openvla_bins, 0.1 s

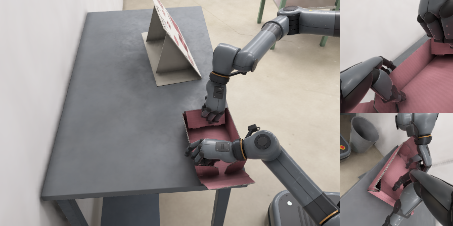R 135 8 1081, -30 50 81, -1 85 -53, 64, tips 16 -25 116, 25 67 126, 6 44 75, -13 40 67. L 89 148 973, -44 57 70, 89 38 25, 35, tips 17 -11 124, 27 -82 125, 6 -43 70, -13 -41 61. Base. Camera 845, -3 -69 -72

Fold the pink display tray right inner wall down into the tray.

128 128 128 128 128 128 167 128 128 128 128 128 128 128 128 128 128 128 128 128 128 128 128 128 128 122 128 129 127 128 128 128 128 128 128 128 128 129 128 128 128
